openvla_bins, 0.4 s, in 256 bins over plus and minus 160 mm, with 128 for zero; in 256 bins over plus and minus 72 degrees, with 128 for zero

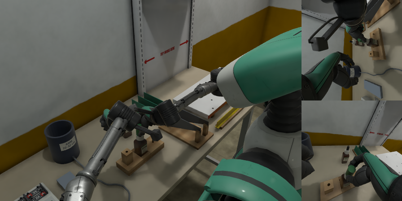R -39 107 966, -34 73 60, -11 -66 74, 23, tips 15 28 125, 24 66 125, 7 66 125, -10 41 61, -22 40 56. L -129 121 828, -46 70 55, -11 57 -82, 40, tips 15 -19 124, 24 -74 125, 7 -74 125, -10 -40 66, -21 -39 59. Base. Camera 767, -3 -83 -56

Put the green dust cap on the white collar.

128 128 128 128 128 128 72 129 122 129 128 132 128 128 132 129 128 128 128 128 128 128 128 128 128 128 128 128 104 128 128 128 128 128 128 128 128 128 128 128 128 128 128 128 128 128 128
